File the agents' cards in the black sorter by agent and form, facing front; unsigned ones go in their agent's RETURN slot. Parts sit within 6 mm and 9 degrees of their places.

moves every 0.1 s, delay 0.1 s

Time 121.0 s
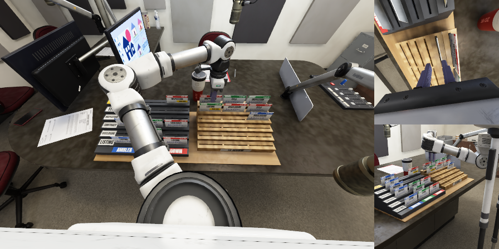C552 R532607375500600500503500600026e453552327 E502552

R559504491
R559503491
R559503491
R559503492e549506514
R559504492
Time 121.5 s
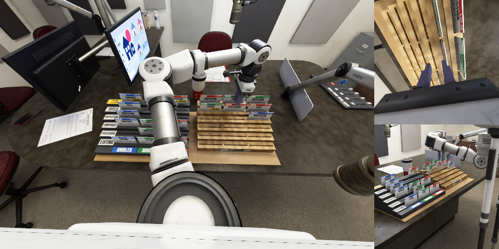C552 R564609371500600500503500600026e480553339 E502552

R559504492
R559505491
R556507491500499499500
R543512493
R528517497
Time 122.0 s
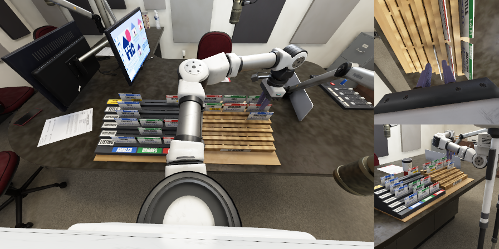C552 R590612367500600499503501600026e501555341 E502552

R513518499
R505515500
R500509500
hold
hold
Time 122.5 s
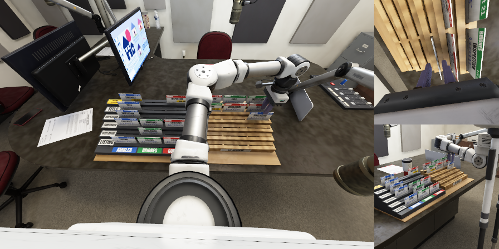C552 R595619366500600500503500600026e508559341 E502552

hold
R500508500
R500517500501501500500
R499523500
R499521500
R500516500
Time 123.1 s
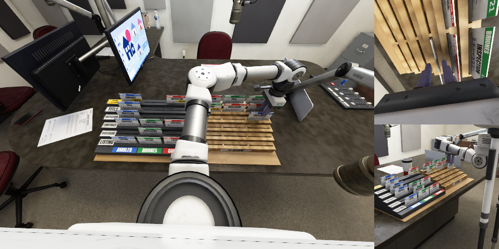C552 R595624366500600500504500600026e508561342 E502552

R500510500500500500474
R500505500
R500502500
hold
hold
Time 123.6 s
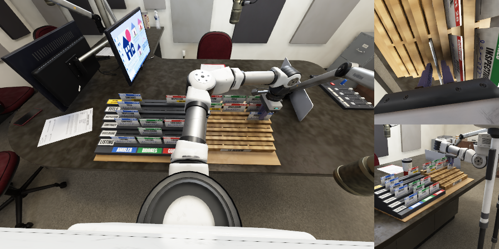C552 R595629366500600500504500600008e508564342 E502552

hold
hold
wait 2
R500490500
R500478500
R500464500
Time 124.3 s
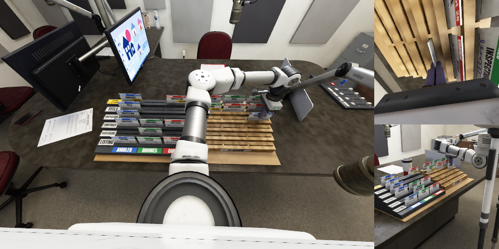C552 R595628366500600500503500600001e508563342 E502552

R498456499
R490455498
R478461497
R462475497
R449487496
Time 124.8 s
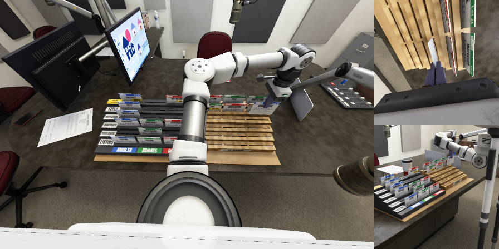C552 R591608365500600501504499600001e504553340 E502552

R443495495
R441498494
R441500494
R441500494
R441499494
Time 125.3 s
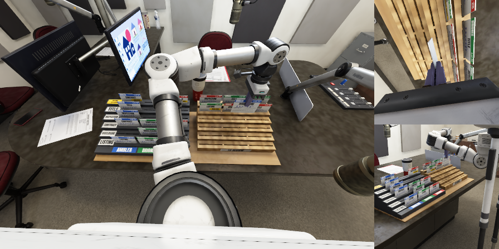C552 R561604363501600501504499600001e471550335 E502552

R441499494
R441499494
R441499494
R442499494
R442499494
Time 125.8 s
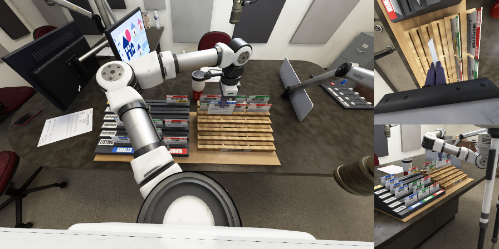C552 R534603360501600501504499600001e450550325 E502552

R442499495
R441499495
R441499494
R441499494
R442498494
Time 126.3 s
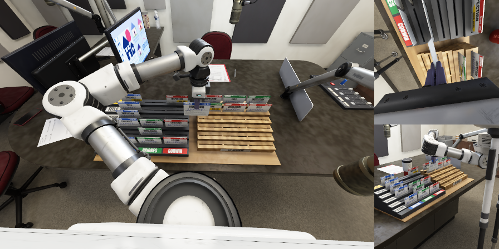C552 R505603357501600501504499600001e429553307 E502552

R442498494
R442499494499499501500
R442498495
R442498495e485499462
R442498494e487492458
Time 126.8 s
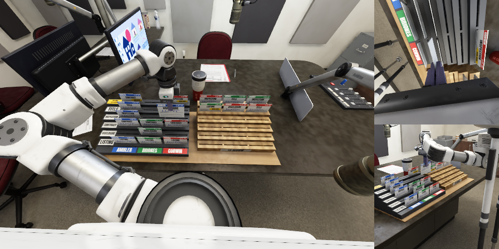C552 R476602354501600500503500600001e416557287 E502552

R442498494e490494462
R441498494e491501466
R441499495
R442499495
R443499494e497497475
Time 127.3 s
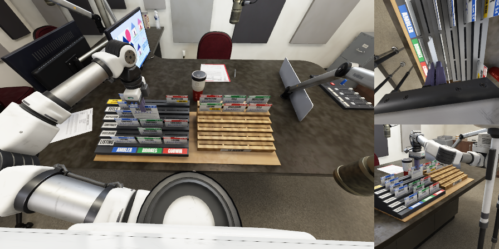C552 R446601351501600500503500600001e411557269 E502552

R443500494500500500500e500488477
R447507495
R456518496
R473535498
R487546499
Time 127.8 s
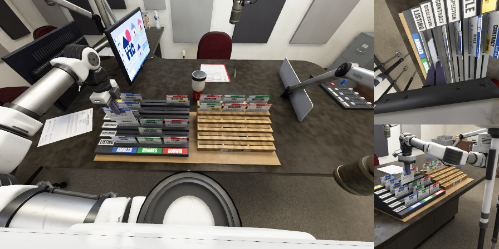C552 R420604348501600500503500600001e410557259 E502552

R497549500
R500544500
R500532500
R500520500
R500509501500500500500
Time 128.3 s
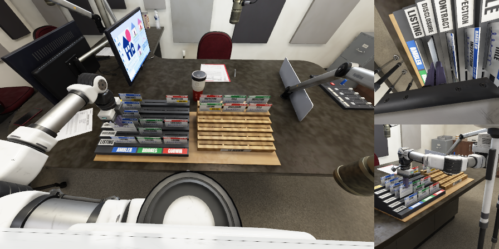C552 R416626348501600500503500600001e408568258 E502552

hold
hold
hold
R500502499
R500505499
R500507499
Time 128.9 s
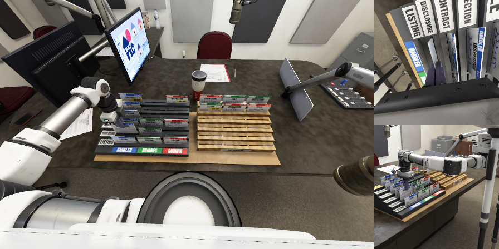C552 R417628348501600500503500600001e408569258 E502552

R500506500
R500508500
R500512500
R500514500
R500515500
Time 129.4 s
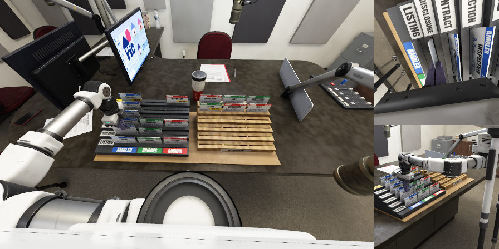C552 R417632348501600500503500600001e408571258 E502552

R500512500
R500509500
hold
R499502500
hold
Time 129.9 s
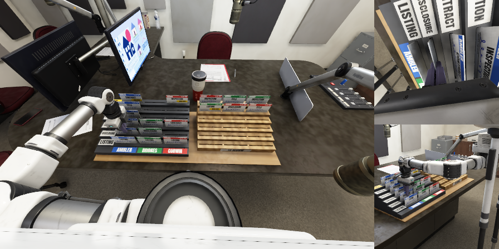C552 R416637348501600500503500600001e408573258 E502552

hold
R500501500500500500525
R500502500
hold
hold
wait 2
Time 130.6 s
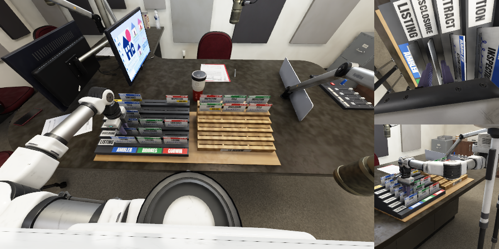C552 R417638348501600500503500600026e408573258 E502552

hold
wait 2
R500490500
R500478500
R500464500
R503457501
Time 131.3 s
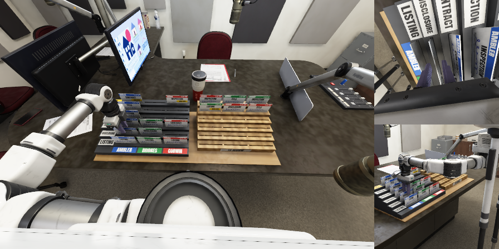C552 R416632348501600500503500600026e408571258 E502552

R515459504
R529466508
R543478511
R551487514
R556493515
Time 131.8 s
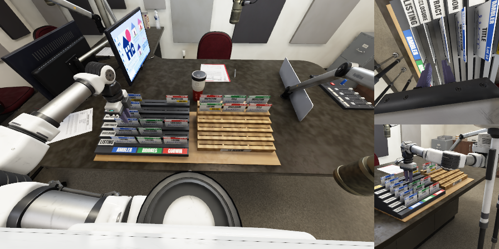C552 R432615352501600500503500600026e409561264 E502552

R557495516
R557495515
R557495515
R557495515
R557495515
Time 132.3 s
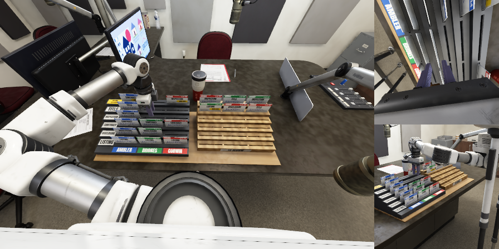C552 R457613359501600500503500600026e413558278 E502552

R557495515
R557495515
R556495515
R556495515
R557494515
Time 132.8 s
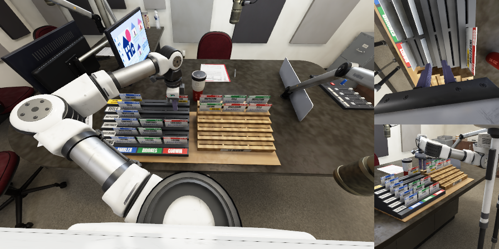C552 R486610366501600500503500600026e423554298 E502552

R557494515
R557494516
R556495516
R556497515
R554499514
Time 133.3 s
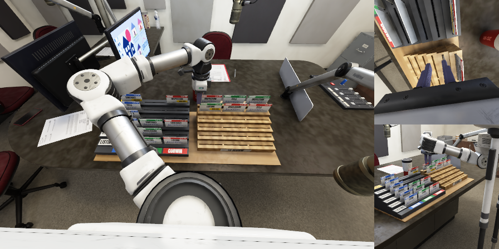C552 R514608374500600499503501600026e440551318 E502552

R542506511
R527512507
R511516504
R504514501
R500509500
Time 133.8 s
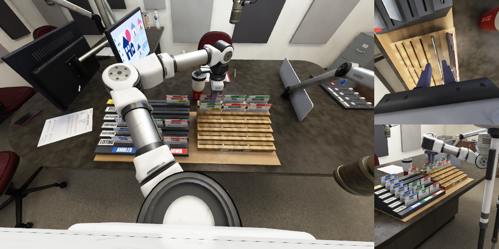C552 R530613378500600499503501600026e454553329 E502552

hold
hold
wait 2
R499509500
R499517501501500500500
R498523501
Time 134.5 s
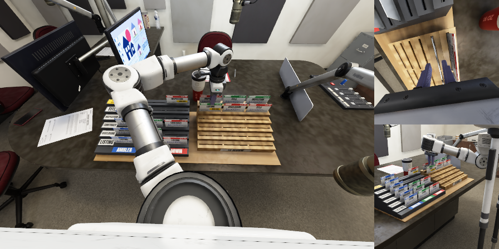C552 R530615378501600500503500600026e454554329 E502552

R499521501
R499516500e498512502
R501510500500500500474
R500505500
R500502500
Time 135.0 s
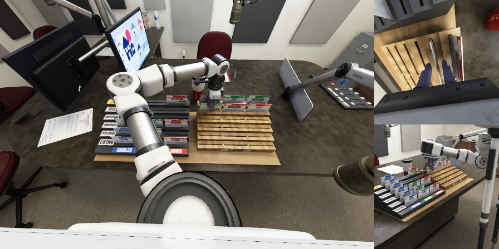C552 R529624379501600500503500600026e453559330 E502552

R500501500
hold
hold
hold
hold
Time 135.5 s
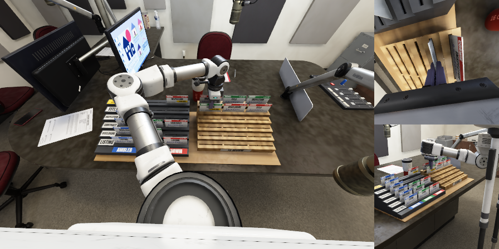C552 R529624378500600500503500600001e453560330 E502552

R500491500
R500480500
R500465500
R498457500
R488456502
R475462504
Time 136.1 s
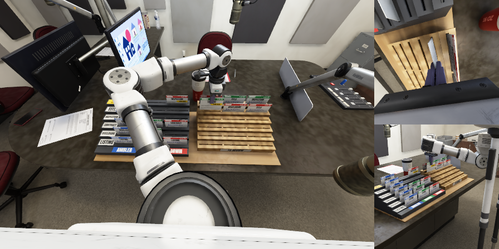C552 R529612379501600500503500600001e453554328 E502552

R461471506
R452478507
R447483508
R446485509
R446487509
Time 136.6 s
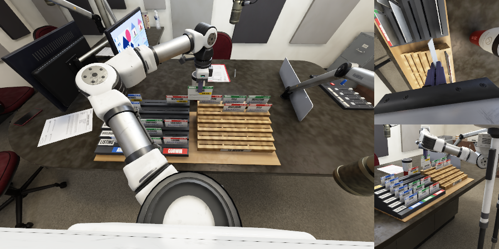C552 R510598381501600501503499600001e444548320 E502552

R446487509
R446486509
R446486509
R446486509
R446486509
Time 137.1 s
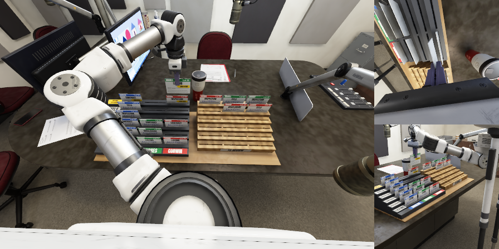C552 R480590386501600500503500600001e433548309 E502552

R446487509499501500500
R447489508
R453499508500500500500
R461512507
R476531504
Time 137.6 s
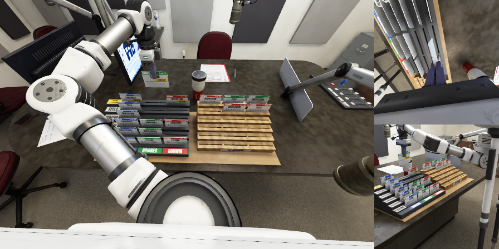C552 R456586390501600500503500600001e430548306 E502552

R490544502
R499548501
R500542500
R500530500
R500520500
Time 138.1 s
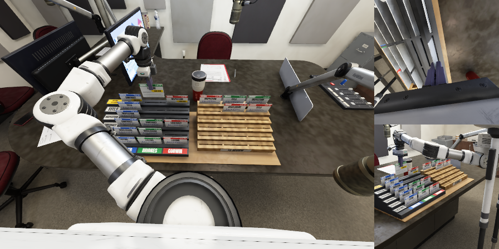C552 R450605391501600500503500600001e426557304 E502552

R501509500
hold
R500500500
hold
hold
R500502500
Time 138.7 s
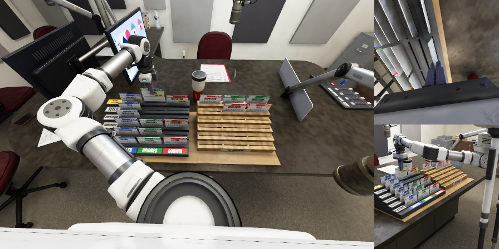C552 R450611391501600500503500600001e425560304 E502552

R499504500499500501500
R499506500
R499507501
R499509500
R500512500
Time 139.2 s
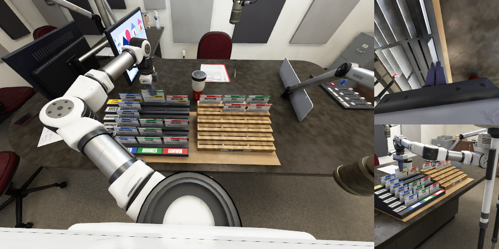C552 R450614391500600499503501600001e425561305 E502552

R500514500
R500515500
R500512500
R500509500
hold
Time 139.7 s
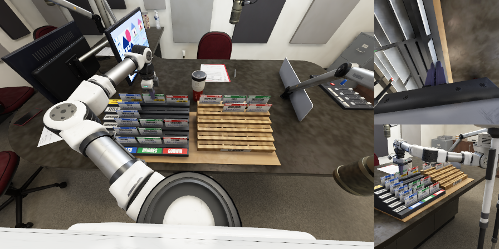C552 R450619391500600499503501600001e425564305 E502552

R500502500
hold
hold
R500502500500500500525
hold
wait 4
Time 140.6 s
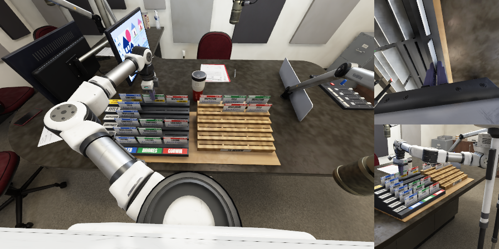C552 R450621391500600499503501600019e425564305 E502552

hold
hold
hold
R500490500
R500479500
R501465500
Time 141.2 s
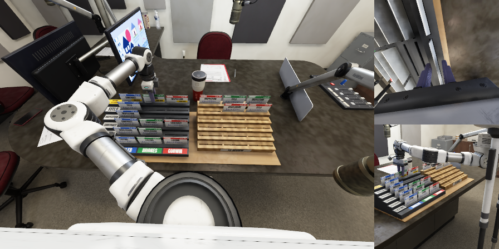C552 R450618391500600499503501600026e425563305 E502552

R505459499
R516459498
R529466496
R543478494
R552490493
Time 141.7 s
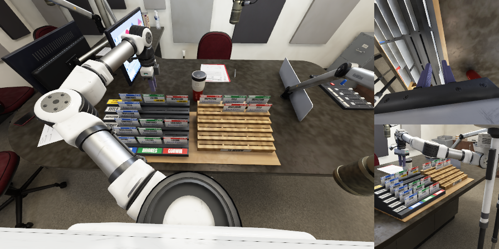C552 R457600390500600499503501600026e429553306 E502552

R556499493
R556503494
R556505494
R556505493
R556505493
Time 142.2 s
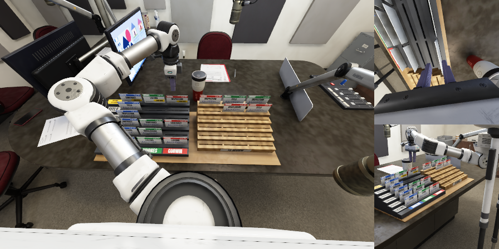C552 R485600387500600499503501600026e436552314 E502552

R556505493
R556505493
R556505493
R556505494
R556505494
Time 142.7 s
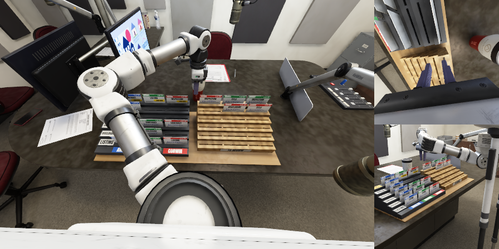C552 R514602384500600499503501600026e449551324 E502552

R556505493501500499500
R556505493
R556505493
R556505494
R555507494
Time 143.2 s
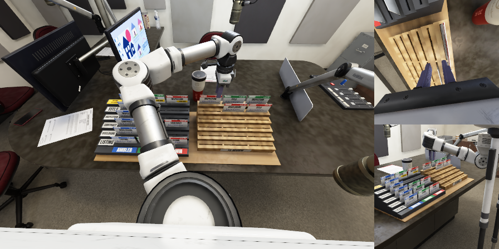C552 R539605381500600500503500600026e463551332 E502552

R553510494
R541514495
R526516497
R511516499
R504514500
